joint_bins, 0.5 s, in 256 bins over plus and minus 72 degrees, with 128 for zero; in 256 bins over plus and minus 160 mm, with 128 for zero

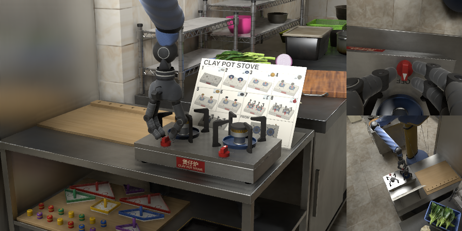R joints 94 109 -120 105 -65 -7 21, 301 -817 896, -1 1 -100, 44 90 1, 24, tips 0 -24 177, 15 23 178, -15 23 178. Torso joints 867. Base. Camera -1323 -909 1450, 96 4 -29, 4 -100 -2

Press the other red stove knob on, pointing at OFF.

117 134 156 138 111 133 133 110 128 109 128 128 147 128 128 147 129 126 128 128 128
